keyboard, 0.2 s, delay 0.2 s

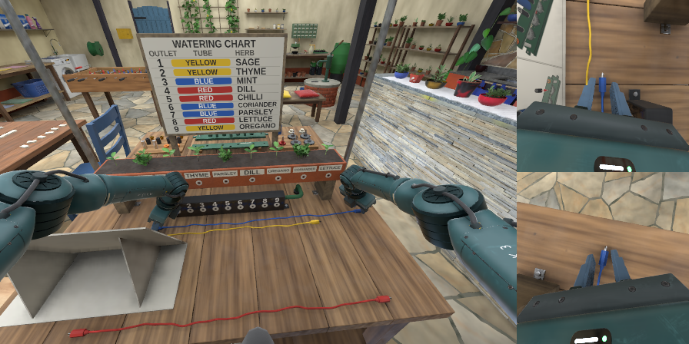R 381 552 547, 44 87 24, 50 -1 -87, 30. L -347 549 466, -51 86 4, 10 1 100, 27. Base. Head 0 35. Camera 582, 0 58 82, 100 0 0

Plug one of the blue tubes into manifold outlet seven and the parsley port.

R> f6 L> f4
